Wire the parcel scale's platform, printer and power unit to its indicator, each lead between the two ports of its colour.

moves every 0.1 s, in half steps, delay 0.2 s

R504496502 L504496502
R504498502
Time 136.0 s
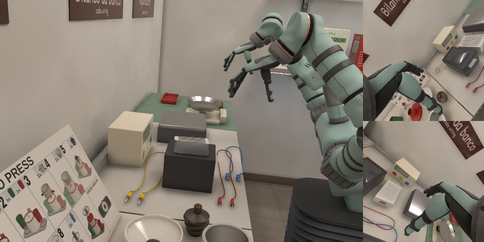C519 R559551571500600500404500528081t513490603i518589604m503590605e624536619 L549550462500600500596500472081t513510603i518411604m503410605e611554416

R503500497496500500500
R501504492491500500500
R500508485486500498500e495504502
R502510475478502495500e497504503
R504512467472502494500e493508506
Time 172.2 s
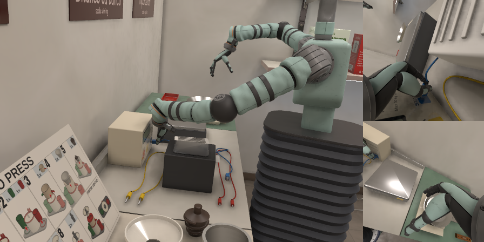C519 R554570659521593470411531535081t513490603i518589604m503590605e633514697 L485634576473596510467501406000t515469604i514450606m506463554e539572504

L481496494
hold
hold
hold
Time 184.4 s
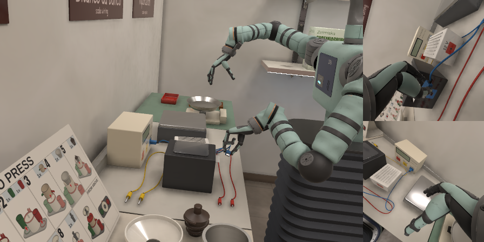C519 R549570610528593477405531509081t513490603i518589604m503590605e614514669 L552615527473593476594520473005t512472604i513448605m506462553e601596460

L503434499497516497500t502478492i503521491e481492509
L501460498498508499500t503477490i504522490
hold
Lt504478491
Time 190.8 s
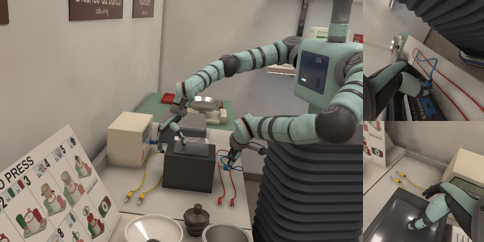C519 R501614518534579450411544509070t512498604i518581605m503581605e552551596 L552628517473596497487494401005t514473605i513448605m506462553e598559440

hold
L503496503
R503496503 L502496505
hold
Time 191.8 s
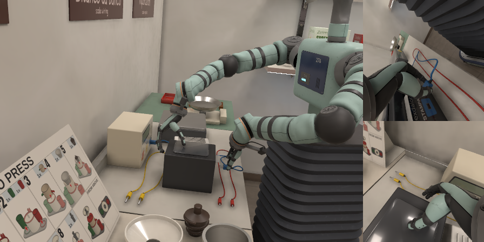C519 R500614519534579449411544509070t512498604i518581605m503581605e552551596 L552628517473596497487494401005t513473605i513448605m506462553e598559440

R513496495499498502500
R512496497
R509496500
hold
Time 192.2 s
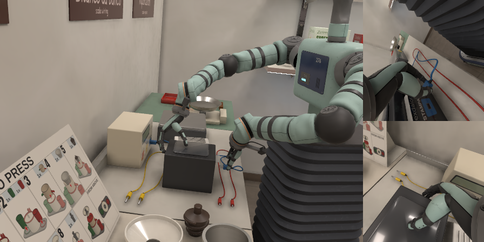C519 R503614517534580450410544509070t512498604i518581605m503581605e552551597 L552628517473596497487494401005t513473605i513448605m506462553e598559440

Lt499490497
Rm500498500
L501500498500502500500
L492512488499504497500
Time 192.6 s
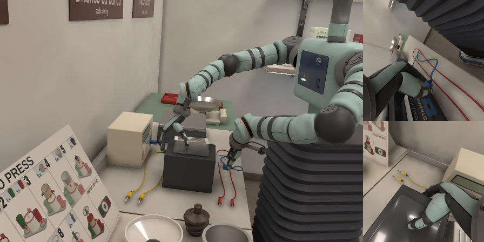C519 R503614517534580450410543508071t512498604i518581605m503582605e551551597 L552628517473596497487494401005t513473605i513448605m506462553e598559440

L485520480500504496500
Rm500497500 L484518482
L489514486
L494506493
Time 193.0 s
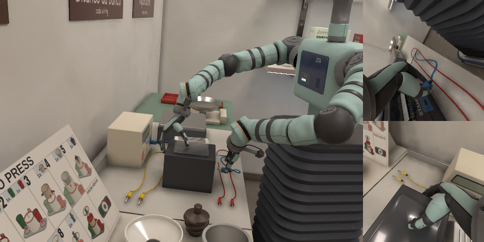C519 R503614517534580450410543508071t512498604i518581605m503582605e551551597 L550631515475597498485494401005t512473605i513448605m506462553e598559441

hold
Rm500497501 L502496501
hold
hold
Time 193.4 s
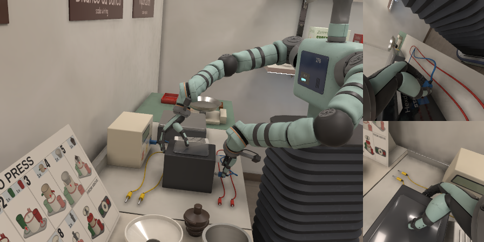C519 R503614517534580450410543508070t512498604i518581605m503582605e551551597 L548633512475597498485494401005t512473605i513448605m506462553e598561441

L501496503500498500500
Rm500496500 L499496502501496498500
L499498502503494499500
L499498502503494499500
L497496501
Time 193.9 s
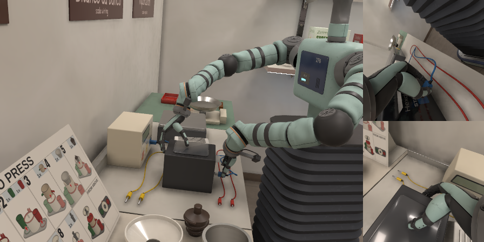C519 R503614517534580450410543508070t512498604i518581605m503581605e551551597 L547633512476597498487495401005t512473605i513448605m506462553e598561441

L495496502
L494496504
L492496503
hold
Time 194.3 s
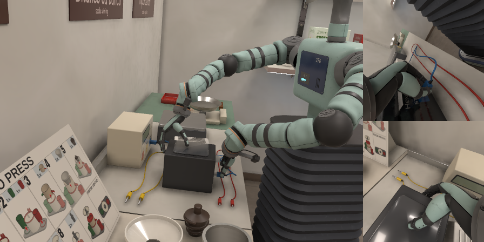C519 R503614517534580450410543508070t512498604i518581605m503581605e551551597 L546633513476597499489496401005t512473605i513448605m506462553e598561442

Rm500496500 Lt501488496i502511496
Lt501486495i502514495
Lt502484494i503516494
Lt502479491i504520491
L497498501t503474489i505525488
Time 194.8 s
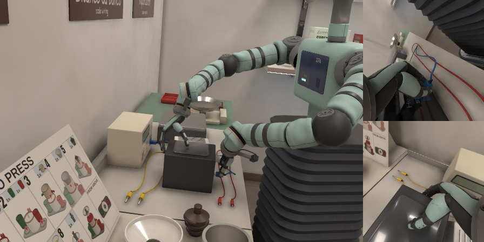C519 R503614517534580450410543508070t512498604i518581605m503581605e551551597 L545633513476597499489496401005t513473604i513448605m506462553e597561442

L495500502t502473488i505526487
R506498501m500495500 L493498501
L491496500
L491498500
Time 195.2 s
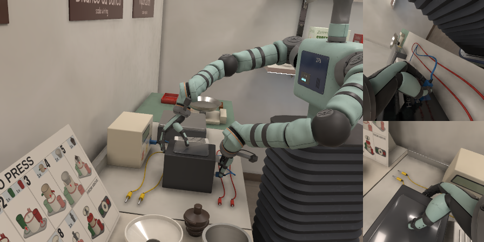C519 R503614517534580450410543508070t512498604i518581605m504581605e551551597 L545634513476597499489496401004t513472604i513449605m506462553e597561443

R506496501 L491498500
hold
R504498502m500493500 L493496501
Ri500499500
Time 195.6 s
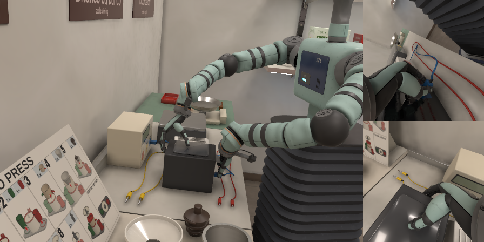C519 R504614517533580450410543508071t512498604i518581605m504583605e551551597 L544634513477597499489496401004t514472604i514449605m506462553e596562443

Rm499492500
Rm499491500 L495498502t501479492i503521491
Ri500499500 L499498502t500493498i501507498
R502498501 L503496503t500501500i500499500
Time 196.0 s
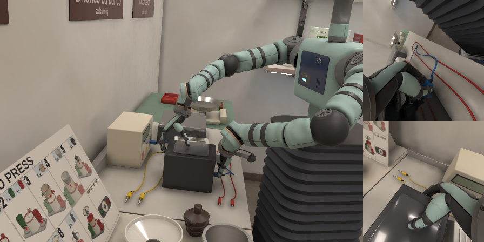C519 R504614517533580450410543508071t512498604i518581605m503583605e551551597 L543633513477597499488496401004t514472604i514449605m506462553e596562443

Rm500491500 L503496503t500501500i501499500
L504498502t500502500i500498500
L510500498505512498500i500498500
Rm500493501 L515500496511526496500t499503500i500497500
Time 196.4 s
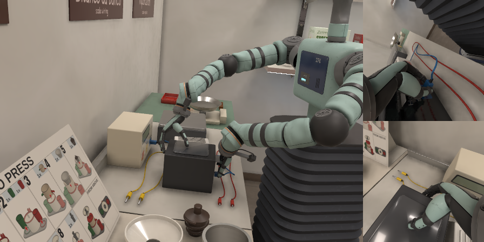C519 R503614517534580450410543508069t512498604i518580605m503580605e551551597 L543633513476597499489496401007t514474605i514446605m506462553e596561443

L515498496512530497500
L515500496512530497500t499503500m500500501
L510498498507518499500t500503500m500501504
Rm500494500 L504498502503506499500t499502500i499500500m500502506
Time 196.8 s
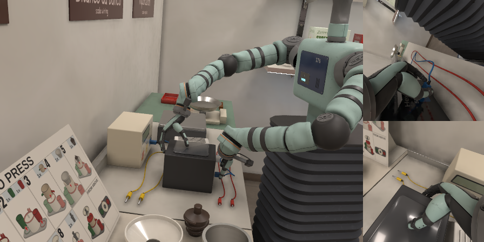C519 R503614517534580450410543508069t512498604i518580605m503580605e551551597 L546634512480597510471504404011t514476605i514444605m506462553e598564443

L504498502m500502506
Li499499500m500500505
Lm500500504
Rm500495500 Lm500500502
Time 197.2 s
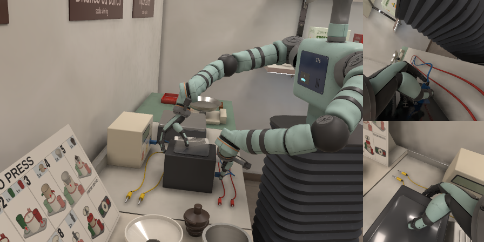C519 R503614517534580450410543508069t512498604i518580605m503579605e551551597 L547634512481597514465507406013t513478605i513443605m506464559e598566444

Lt500494500i500504500m499500502
Li500504500
Rm500496500
Lt500495500i500504500
Lt500495500i500504500
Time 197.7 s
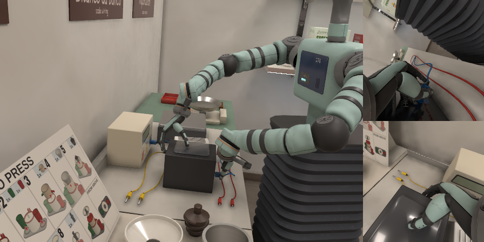C519 R503614517534580450410543508069t512498604i518580605m503579605e551551597 L547634512481597514465507406008t513475605i513445605m505464562e598566444

Lt500499500i499500500
Rm500497500 Lt500493498i501507498m500500499
Lt501486495i502514495m500500497
Lt502481492i504519492
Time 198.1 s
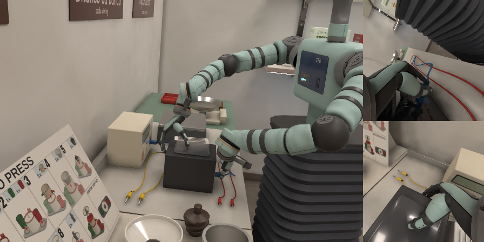C519 R503614517534580450410543508069t512498604i518580605m503580605e551551597 L547634512481597514465507406005t513472605i513446606m505464562e598566444

L501496503i503517493m500500497
Lt501489496i501511497m500500497
L501496503t500488496
Rm500497500 L497496501t500490497i501510497m501500497
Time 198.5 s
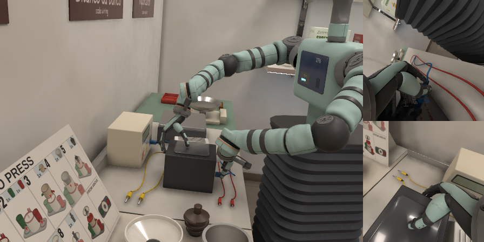C519 R503614517534580450410543508069t512498604i518580605m503580605e551551597 L547634512481597514465507406000t514469604i515449605m505464559e598566444

R507496503m500497500 L493496501t501487495i502513495
R508496501 L493496501t501484494i503516494m500500497
Lt501482492i502518492
Rm500494500 Lt501480491i503521491
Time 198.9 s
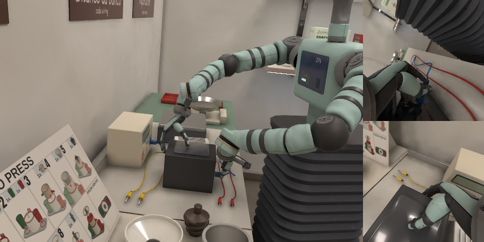C519 R504614517534580450410543508070t512498604i518580605m504582605e551551598 L546634512481597514465507406000t514469604i514449605m506464556e597566444

Lt501477489i503523489m500499498
Rm500492500 L497496501t502477489i505524489
L497496501
R511498500i500498501m499491500 L494496499t502477489
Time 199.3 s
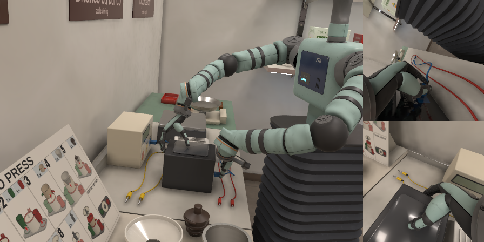C519 R504614517533580450410543508072t512498604i518582605m504584605e551551598 L546634512481597514465507406000t514468604i513449605m505463554e597566445

R513498501 L490496498
R515498500m499489501e499494497 L488496497
R515498500i499495501m499486501 L487496499
R516500498i499492501m499484501 L486496498
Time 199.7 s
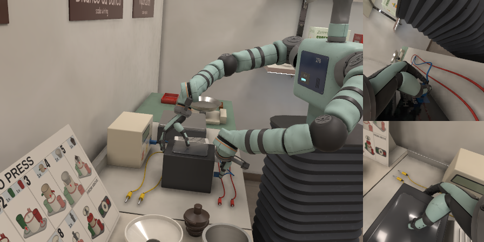C519 R504614517533580450410543508074t512498604i518584605m504586604e551550598 L545634511482597514465507407000t514468604i513449605m505463553e597566445

R519500497i499490502m498481501 L486496498
Ri498488502m498479501 L487494499
Ri498486503m498476501
Ri498484503m498473501
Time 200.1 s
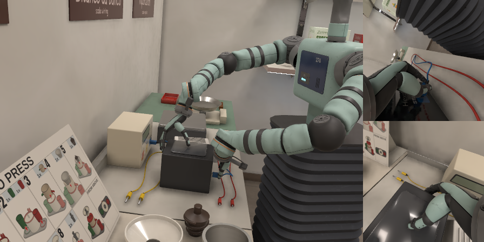C519 R504614517532580450410542509079t512498604i519588604m505591604e551549599 L544635511482597514465507407000t515468604i513448605m505463553e596566446

Ri498482503m498472500
Ri498480503m498470500
Ri498479502m498468499 L492494503
Ri498478502m498467498 L487494505
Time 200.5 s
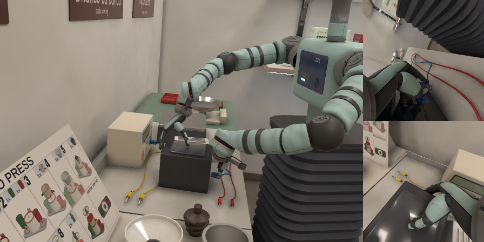C519 R504614518532580450409541509079t512498604i518589604m504591604e551549599 L543635511482597514465507407000t515468604i513449605m505463553e596566446

Ri498477502m498466498 L483494503
Ri498477502m499465497 L478494501
R527506492i498476502m499464497
Ri498475502m499463497 L482492501
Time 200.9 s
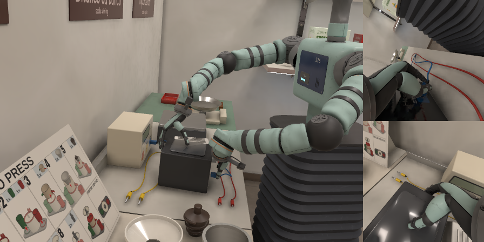C519 R503613518531581450409540509076t512498604i518586604m504588604e550548599 L542635511482597514465507407000t515468604i514449605m505463553e596566447

Ri498474502m499462496
Ri498473502
Ri498472501
R533510489i498471501 L488492501
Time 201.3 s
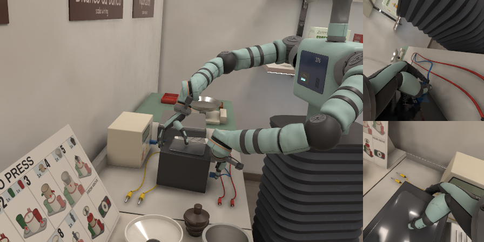C519 R502613518530581450409539509076t512498604i518586604m504588604e550548600 L541635511482597514464507407000t516468604i514448605m505463553e595566447

R531510490499498488500i498470501 L485492504
R526510490 L482492505
R525512489i498470500m499464495 L481492503
R527512488i498471500 L481490503
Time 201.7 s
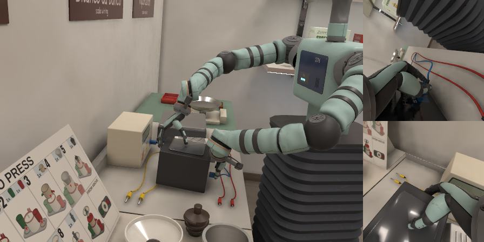C519 R502612518529581450408539509074t512498604i518584604m504586604e550548600 L541635511482597514464507407000t516468604i514449605m505463553e595566448

Ri498471500
Ri498471500 L486488502
Rm498466495 L487488501
Ri498470499
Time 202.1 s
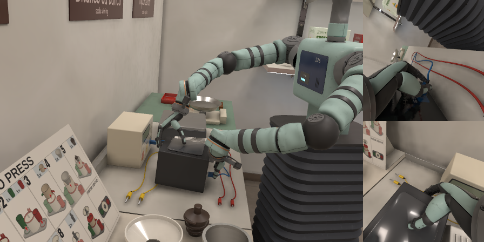C519 R500612519530581450409539510072t512498604i518582605m504584604e551548598 L540635511482597514464507407000t516467604i514448605m505463553e594566448

L488492501
L488496501
Rm499466496 L488498501
L488496503
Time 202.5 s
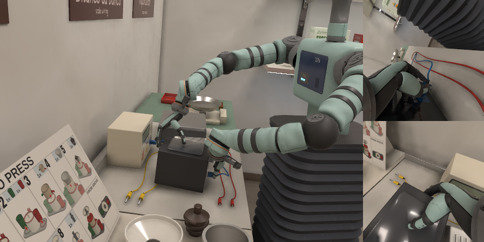C519 R500612519529581450408539510072t512498604i518582605m503584604e551548599 L540635511482597514464507407000t516468604i514448605m505463553e594566448

Ri498470499m499467496
R536514488 L489492504
L489492504
hold
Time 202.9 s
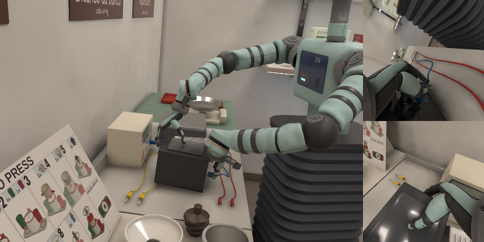C519 R500612519529581450408539509072t512498604i517581605m503583604e551548599 L539635511482597514464507407000t516468604i514448605m505463553e594567449

Ri499469499 L489492500
Rm500467497 L490492498
L489492495
L489492495e491494505
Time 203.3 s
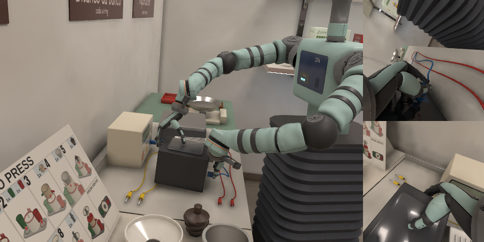C519 R500612519529581450408539509072t512498604i517581605m503583604e551548599 L539635511482597514464507407000t516467604i514448605m505463553e594566449

Rm499468497
L489492500
L489492504
hold
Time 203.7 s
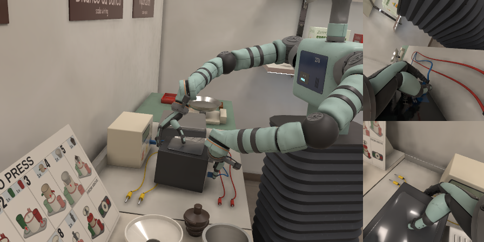C519 R500612519529581450408539510071t512498604i518581605m503583604e550548599 L539635511482597514464507407000t515467604i514448605m505463553e594566448

hold
hold
R534514487 L485492504
R532514488i499469499 L478492506
R530512487 L474492504
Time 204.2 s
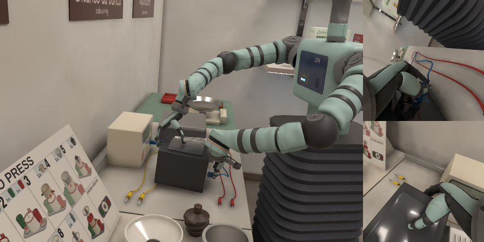C519 R500612519529581450408539510071t512498604i518581605m503583605e550548599 L539635511482597514464507407000t515467604i514448605m505463553e594566448

R529514489 L473490501
L474490499
L478488501
R534514487 L479486502
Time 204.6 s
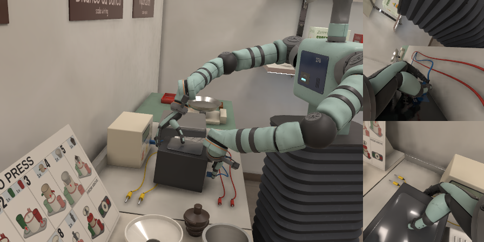C519 R499612519529581450408539510071t512498604i518581605m503583605e551549598 L538635511483598514464507407000t516467603i515448605m505463553e592566450

hold
Rm499467496 L484490502
Ri498468498 L486494502
R506494501500500500500 L504496500500500500500
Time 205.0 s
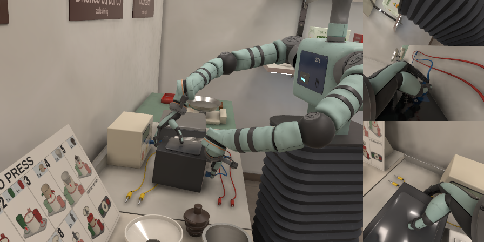C519 R498612519529581450408539510072t512498604i518581605m504584605e551549598 L537635511483598514464507407000t516467603i515448605m505463553e592566450

L504494500
Ri498478498m499476495
Ri499486498m499484496
Ri499490499m499486497
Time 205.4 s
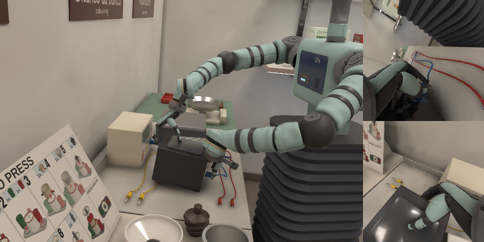C519 R496611519526583450407536510058t513497604i517567606m503570605e550548598 L538635511484598514463507407000t514467603i513448605m505463553e592566450

Ri500492500m500488498
Ri500495500m500490498 L498492504t501480491i504522490
Ri500496500m500491499 L500492504t501482493i503520492
Ri500497500m500491499 Lt501483493i503519493
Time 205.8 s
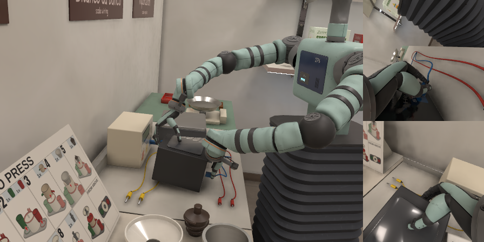C519 R496611520527582450407537510059t512498604i516568606m502571605e551548598 L538635511484598514464507407000t514467604i513448605m505463553e592566450

R519502497i500497500m500491499 Lt501484493i503518493
Ri500497500m501490499 Lt501484494i503517494
Ri501496500m501490499 Lt501485494i503516494
Ri501496501m501489500
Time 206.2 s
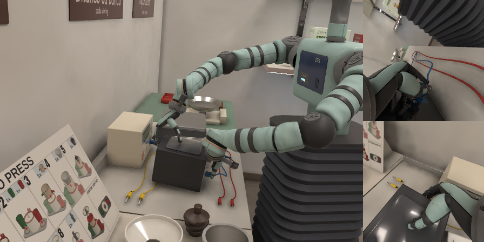C519 R497611519528582450408537510066t512498604i517576606m502578605e551548598 L538635511483598514464507407000t514468604i513449605m505463552e592566450

hold
Ri500495501m500488500
R512496497 Lt501486495
Ri500494500 Li502515495
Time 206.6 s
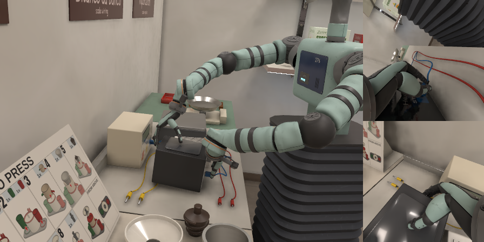C519 R497612519528582450408538510070t512498604i517580606m503581605e551548598 L538635511483598514464507407000t514468604i514449605m505463552e592566450

Ri500495500 L504494502t500494497i501509497m500500503
Rm501486499 L504492502t499504499i499499499m500501504
Rt500499500 L508490501t499510500i499494500m500500506
R514496498 L513490499501498503500t499510500i499493500m500500504
R521496498i501495501 L522488499503498508500i499493501m500500503
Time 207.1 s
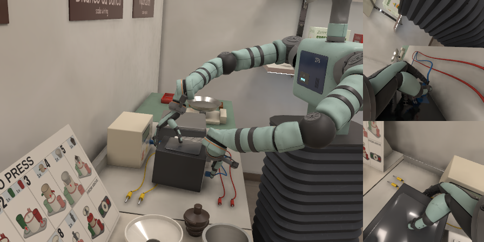C519 R497612519528582450408538510071t512498604i517580605m503582605e551548598 L538634511483598514464507407002t514470604i514449605m505463555e592566449

R525494498 L533486499504498511500i500497500m500500502
R528492497i501496501 L538484497506498511500t500501500i500499500m500500502
R530494496i500497500 L538484497507498514500i500501500m500500502
R532496497 L538484499507498514500m500500502
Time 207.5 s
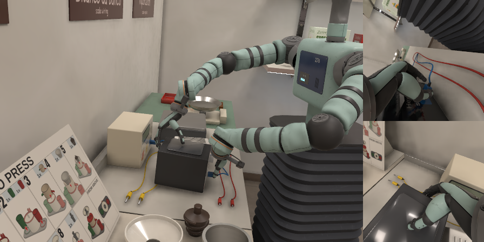C519 R499612519529582450408538510071t512497604i518579606m503581605e550548599 L542632511478596515465507407015t513479604i513441605m505463559e597565445

R531496499 L536486498508496512500
R531496499i500498500 L532488497507498510500m500500502
R530496496 L529490500505498509500
R528500497i500498501 L523490502505498509500
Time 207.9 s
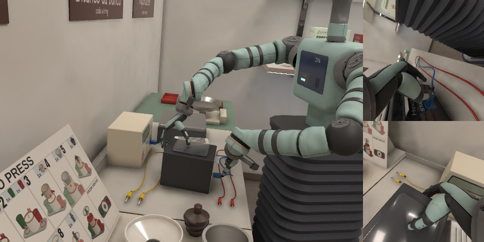C519 R504613519529582450408538510071t512497604i518580605m503581605e550548601 L549629511468593520467509406015t513480604i513442605m505463561e606565438

R525506498m500488499 L518490499
R519510497 L511494500501500503500
R513512499
R507514499t500501500i499497500
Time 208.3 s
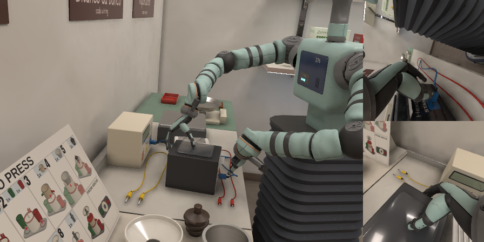C519 R509614518529582450408538510072t512497604i518581605m503582605e550548603 L554628510463590523467510406014t513480604i513442605m505463562e612565435

R503512499t499503501i499498500
R503510499t498506501
Ri500501500m499493501
Rt497510502i500502500m499495501
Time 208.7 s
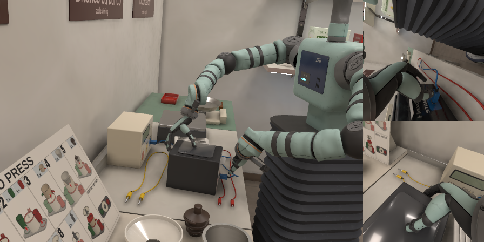C519 R508616518529581450408539509073t515492603i518579606m504577604e550550602 L554628510462590523467510406014t513480604i513442605m505463562e612565435

Rt497511502i500502500m499497502
Rt496513502m499498501
Rt496515502m499499501
Rt496516502m499500500 L499498502
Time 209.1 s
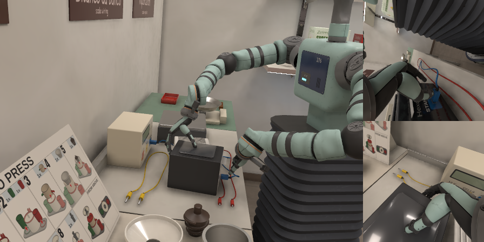C519 R509616518529581450408539509075t515490603i518580606m504575605e550550602 L554628510462590523467510406014t513480604i513442605m505463562e612565435

Rt496517502m499501500 L497498501
Rt495518502m499502501
Rt495519502m500503501
Rt495520502
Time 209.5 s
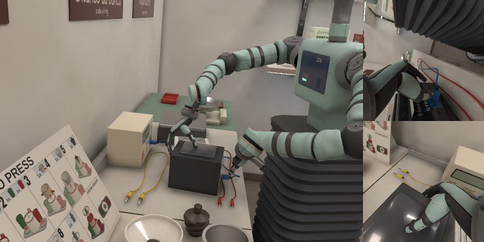C519 R509616518530581449409539509075t514491603i518581606m503576605e550550602 L554628510462590523467510406014t513480604i513442605m505463562e612565435

Rt495522502m500502500
Rt495523502m501502499 L499502497501502498500
Rt494524502 L498508495501506498500
Rt494525501 L497514492500508500500
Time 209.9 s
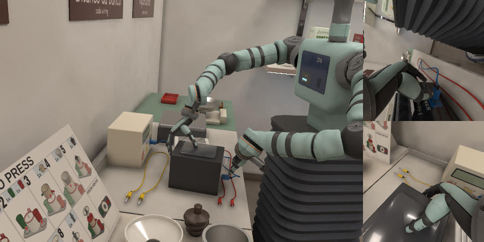C519 R509616518530581449409540509076t514492603i518581606m503579606e551550602 L554628510462590523467510406014t513480604i513442605m505463562e612565435

Rt494526501 L495516491500508500500
R496506505t494526501 L495516491501506498500
Rt494527501 L495514496499504497500
L496512498498504499500e491500505
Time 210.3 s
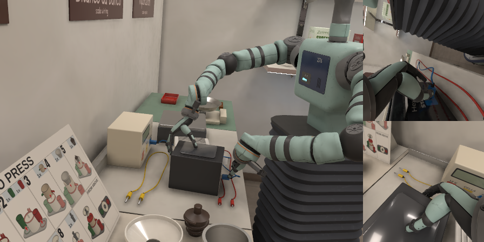C519 R510616517530581449409540509075t514493604i518581606m504581605e551550602 L553631508464590525462511408014t513480604i513442605m505463563e611567436

Rt493527500 L497508501
L497504501
Rt493528500
Rt492528500
